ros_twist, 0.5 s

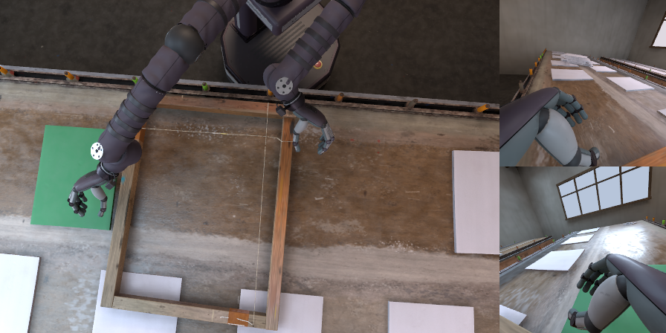R 258 -1054 876, 50 -59 -63, -69 -71 12, 38, tips 15 16 140, 21 69 140, 4 70 141, -13 70 136, -28 73 121. L 546 -406 893, 55 -46 -70, -71 -69 -10, 52, tips 15 -8 140, 21 -75 140, 4 -75 140, -13 -76 136, -28 -79 121. Camera 605 -678 2051, -12 8 -99, 64 77 -1

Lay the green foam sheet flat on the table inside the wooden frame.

right_twist: {linear: {x: -0.178, y: -0.048, z: -0.002}, angular: {x: -0.08, y: 0.06, z: 0.00}}
right_gripper: {position: 0.040}
right_thumb: {thumb_x: 0.000, thumb_y: 0.000, thumb_z: 0.000}
right_index: {index_x: 0.000, index_y: 0.000, index_z: 0.000}
right_middle: {middle_x: 0.000, middle_y: 0.000, middle_z: 0.000}
right_ring: {ring_x: 0.000, ring_y: 0.000, ring_z: 0.000}
right_little: {little_x: 0.000, little_y: 0.000, little_z: 0.000}
left_twist: {linear: {x: 0.055, y: 0.112, z: 0.022}, angular: {x: 0.00, y: 0.00, z: 0.00}}
left_gripper: {position: 0.053}
left_thumb: {thumb_x: 0.000, thumb_y: 0.000, thumb_z: 0.000}
left_index: {index_x: 0.000, index_y: 0.000, index_z: 0.000}
left_middle: {middle_x: 0.000, middle_y: 0.000, middle_z: 0.000}
left_ring: {ring_x: 0.000, ring_y: 0.000, ring_z: 0.000}
left_little: {little_x: 0.000, little_y: 0.000, little_z: 0.000}
